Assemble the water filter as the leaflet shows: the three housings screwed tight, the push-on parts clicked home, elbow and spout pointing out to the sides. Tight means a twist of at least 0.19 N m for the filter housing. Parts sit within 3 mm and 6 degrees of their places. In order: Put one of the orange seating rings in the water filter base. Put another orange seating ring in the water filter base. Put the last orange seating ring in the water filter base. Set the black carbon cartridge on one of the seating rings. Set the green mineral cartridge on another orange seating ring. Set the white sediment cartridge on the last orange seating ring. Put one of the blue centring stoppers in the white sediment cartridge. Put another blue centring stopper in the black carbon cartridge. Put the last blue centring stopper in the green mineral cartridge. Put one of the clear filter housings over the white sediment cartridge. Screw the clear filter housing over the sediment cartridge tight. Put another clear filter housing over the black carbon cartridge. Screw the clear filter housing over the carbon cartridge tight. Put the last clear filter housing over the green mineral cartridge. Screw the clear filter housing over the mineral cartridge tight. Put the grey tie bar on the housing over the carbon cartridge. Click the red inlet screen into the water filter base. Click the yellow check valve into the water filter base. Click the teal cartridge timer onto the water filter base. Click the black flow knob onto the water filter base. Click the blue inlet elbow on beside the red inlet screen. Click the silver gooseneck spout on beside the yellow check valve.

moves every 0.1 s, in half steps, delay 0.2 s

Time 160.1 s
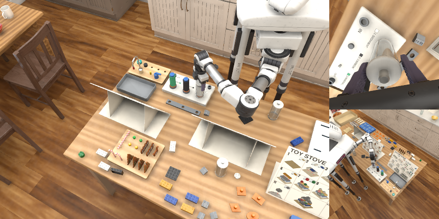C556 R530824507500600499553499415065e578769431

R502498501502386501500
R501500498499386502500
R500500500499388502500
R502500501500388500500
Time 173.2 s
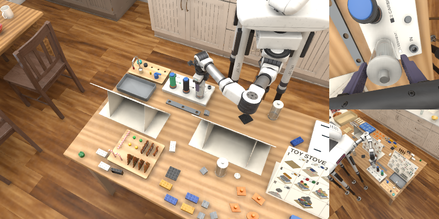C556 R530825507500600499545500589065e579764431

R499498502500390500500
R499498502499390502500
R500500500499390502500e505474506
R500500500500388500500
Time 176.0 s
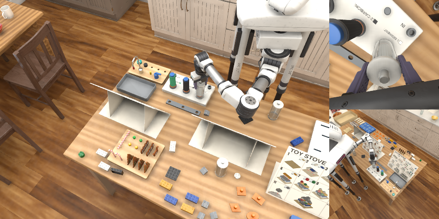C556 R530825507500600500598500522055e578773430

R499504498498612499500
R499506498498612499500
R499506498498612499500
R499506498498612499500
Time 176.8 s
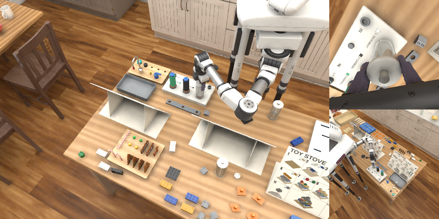C556 R530825507499600500525500403055e577778430

R498506499498546499500
R498506499498546499500
R498506499498544499500
R498506499498530499500
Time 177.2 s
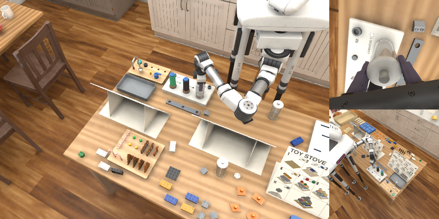C556 R530825507499600500492500400055e577779430

hold
hold
hold
R498506499498502499516
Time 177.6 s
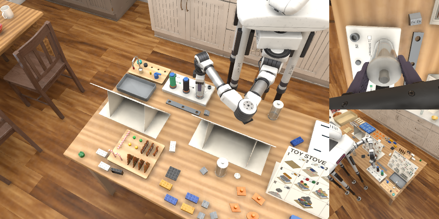C556 R530825507499600500479500402055e577780430

hold
hold
hold
hold
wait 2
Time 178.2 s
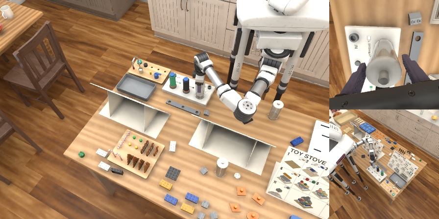C556 R530826507499600500478499402071e576780431

hold
R500480500e502470501
R500458500e507444498
R500440500e506442500
R502434501500496500503
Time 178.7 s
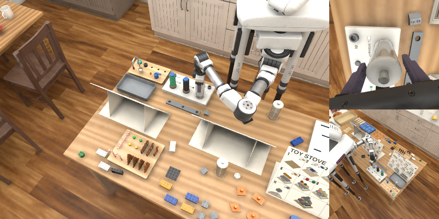C556 R530823507499600499478499402071e577774431

R501424496500482500500e509444505
R502416488500464500500e524416505
R504406474500448500500e539410502
R506404460500440500500e549424496
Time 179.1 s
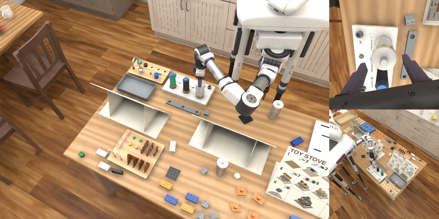C556 R530811507499600499483499401071e578766431

R509410442501438498500
R510420426501438498500
R512432414500438500500
R513440408500438500500
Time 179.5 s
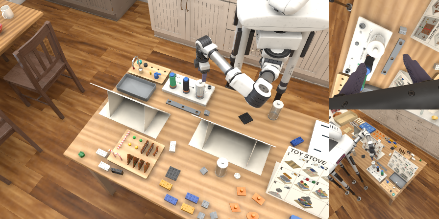C556 R531790497500600499529499404074e591748430

R515450402500438500500
R514460398498438499500
R514470393498438499500
R514476393500438500500e558502488
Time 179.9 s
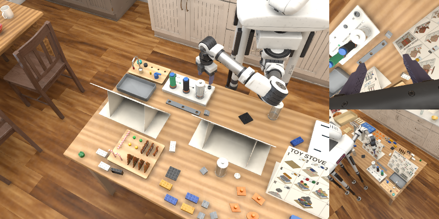C556 R534779480500600500563500422074e603744427

R516484392500436500500
R515490390500436500500
R515494390498438499500
R515500390498438499500
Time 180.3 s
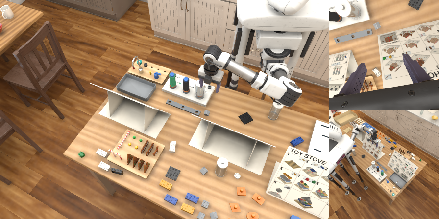C556 R538773455500600500593500464074e619743425

R517508390500438500500
R515514390500438500500
R514520391500438500500
R514526393498438499500
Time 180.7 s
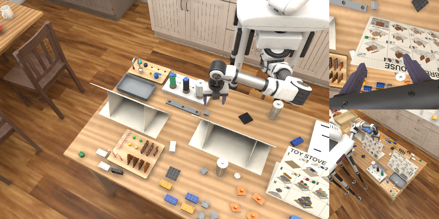C556 R541774432501600500600499508074e627743425

R515536396498438499500
R514544398498438501500
R515554404499438502500
R513562410500438500500
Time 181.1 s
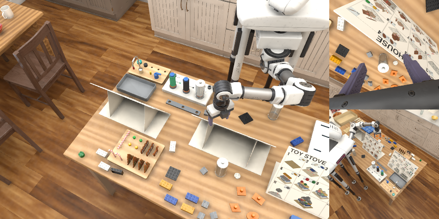C556 R544779413501600501589499545074e629744424

R509574421498438499500
R508584433498438499500
R505594449498438501500
R504596466499444502500
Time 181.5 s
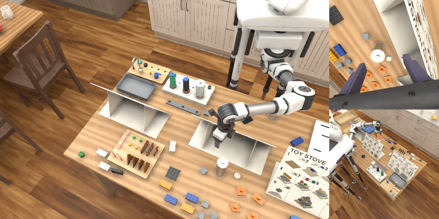C556 R547794392501600501556499583074e630751421

R501582484499460502500
R500560494500478500500
R500532500498490499500
hold
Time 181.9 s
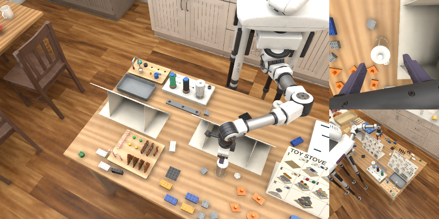C556 R548811386500600501526499597074e631757420

hold
hold
R503514489
R508530480
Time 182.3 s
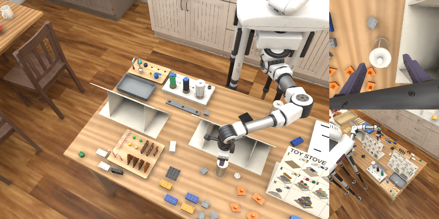C556 R548815386500600500521500598074e631758419

R508546481
R505554489
R503558497
R500556500
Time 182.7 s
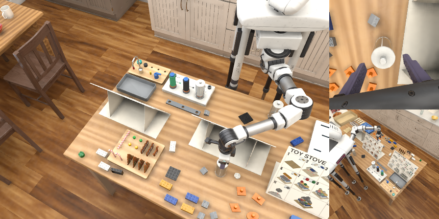C556 R549820383500600501521499598074e631761418

R500544500
R500532500
R500516500
hold
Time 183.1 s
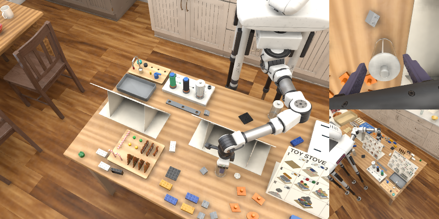C556 R549832383500600501522499598074e632767417

R500500500
hold
R500500500500500500460
R500500500500500500460
R500500500500500500460
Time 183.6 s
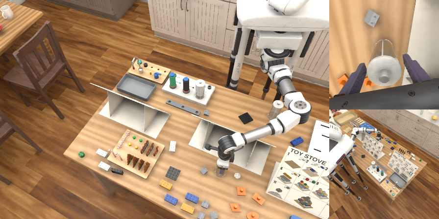C556 R549833383500600500522500598074e632767417

R500500500500500500460
R500500500500500500460
R500500500500500500490
R500500500500500500490
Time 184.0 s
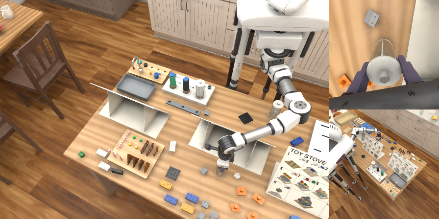C556 R549833383500600500522500598055e632767417

R500500500500500500490
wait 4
R500476500
R500450500
R500420500
R499404502
R500392500
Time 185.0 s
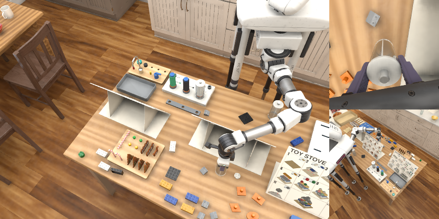C556 R549827383500600500522500598055e632765418

R500388500
R499386502
R499386502
R498386501
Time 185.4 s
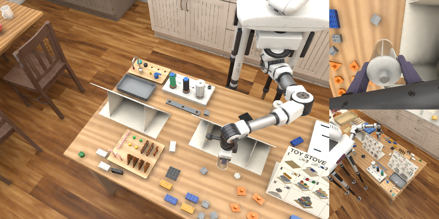C556 R549801383500600500521500598055e630752421

R497386503
R497386510
R494390521
R490398541499498502500
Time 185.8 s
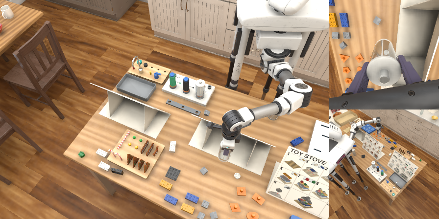C556 R549781383500600501521499598055e626745424

R482408559
R479428577500496500500
R474448592501494498500
R469470601501494498500e495486511
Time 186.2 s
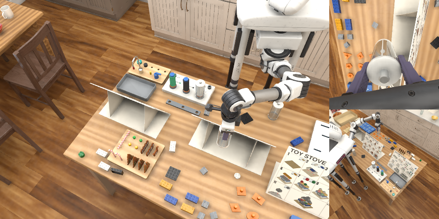C556 R546760392499600500520500598055e622735429

R469484608500494500500e495496503
R469494608502494501500e493496502
R469498610502494501500e484504499
R467500609502494501500e475504499
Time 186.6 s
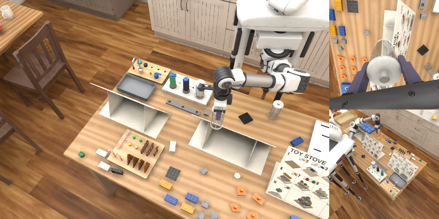C556 R539754416500600500515500599055e621730432

R467502609500494500500e472500504
R469500610500494500500e460504502
R469500610500494500500e455504505
R467500609502494501500e453496511
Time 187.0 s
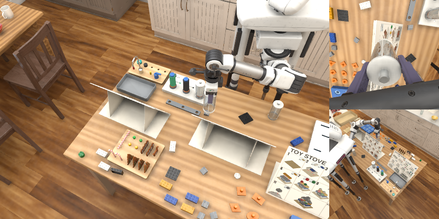C556 R533754436500600500511500599055e617731432

R467500609502494501500e445502510
R469500610500494500500e441500515
R469500608500494500500e441494524
R469500610500494500500e432500525
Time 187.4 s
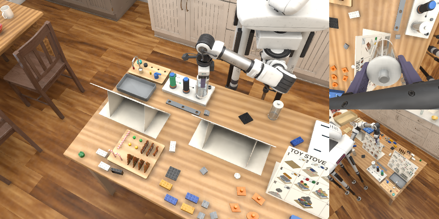C556 R526754459500600500507500600055e607731434

R469498610502494501500e429500528
R469500610502494501500e425504534
R469502608500494500500e423506539
R469510608500494500500e428504545
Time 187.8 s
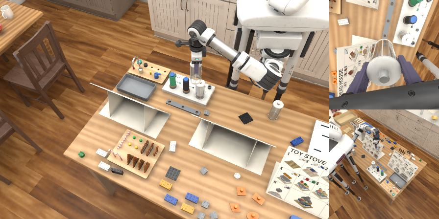C556 R520754482500600500503500600055e593731439

R468522605500494500500e428510545
R472542598e431526535
R476562587502496501500e439530528
R480582567502496501500e458532514
